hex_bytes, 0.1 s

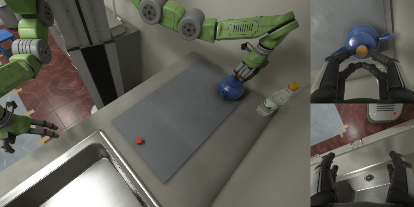R -430 566 203, 0 100 0, 91 0 40, 126, tips 18 -74 147, 18 74 147, -18 74 147, -18 -74 147. L 446 506 504, 0 100 0, 92 0 40, 21, tips 18 18 146, 18 -19 146, -18 -5 141, -18 5 141. Base. Camera 652, 4 83 56, 100 -5 0

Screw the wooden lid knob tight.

8008008008008008000008008008008008008008008008008008008008057CD7FF8007FFA9DF2A800800800800800800800800800800800800800800800
